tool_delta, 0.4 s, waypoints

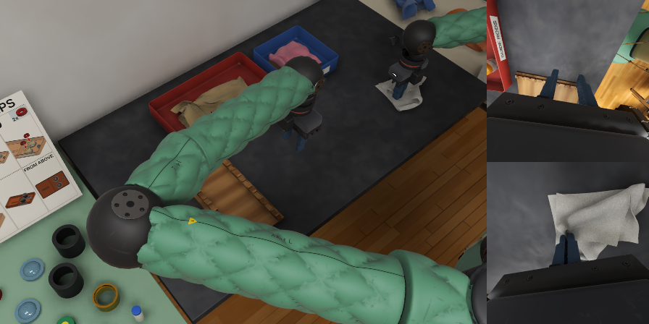R 454 1073 1029, -3 100 -3, 80 4 60, 3. L 120 939 749, 0 100 0, 62 0 -78, 36. Base. Camera 1091, 0 81 59, 100 0 0

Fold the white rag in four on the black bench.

R499506478498500491501 L500500500 B500500500
